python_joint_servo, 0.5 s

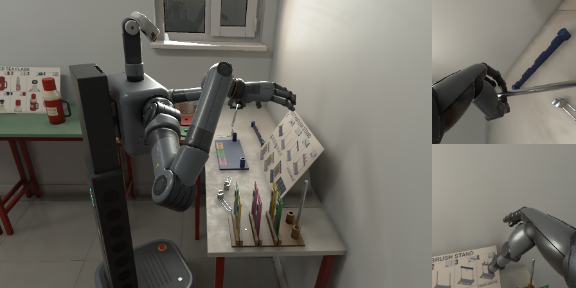R joints -30 66 80 144 -117 83 -97, 393 -375 442, 75 11 -65, 45 -80 39, 96, tips 17 -13 122, 29 106 123, 6 107 125, -18 107 121. L joints 36 47 -33 99 26 -63 15, 697 248 152, 28 30 -91, -90 41 -14, 0, tips 16 -33 107, 25 -54 110, 6 -45 64, -14 -42 57. Torso joints 638. Base. Camera -259 -1067 772, 47 75 -47, 86 -51 3
right.servo_j([-0.523, 1.144, 1.388, 2.509, -2.037, 1.442, -1.692])
right.gripper.move(0.096)
right.move_thumb(0.017, -0.013, 0.122)
right.move_index(0.029, 0.106, 0.123)
right.move_middle(0.006, 0.107, 0.125)
right.move_ring(-0.018, 0.107, 0.121)
left.servo_j([0.621, 0.821, -0.583, 1.735, 0.449, -1.107, 0.261])
left.gripper.move(0.000)
left.move_thumb(0.016, -0.033, 0.107)
left.move_index(0.025, -0.054, 0.110)
left.move_middle(0.006, -0.045, 0.064)
left.move_ring(-0.014, -0.042, 0.057)
torso.move(0.638)
base.move(0.000, 0.000, 0.000)

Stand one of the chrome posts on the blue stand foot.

left.servo_j([0.527, 0.843, -0.687, 1.871, 0.022, -1.024, 0.295])
left.move_thumb(0.018, -0.039, 0.105)
left.move_index(0.024, -0.048, 0.106)
left.move_ring(-0.013, -0.042, 0.057)
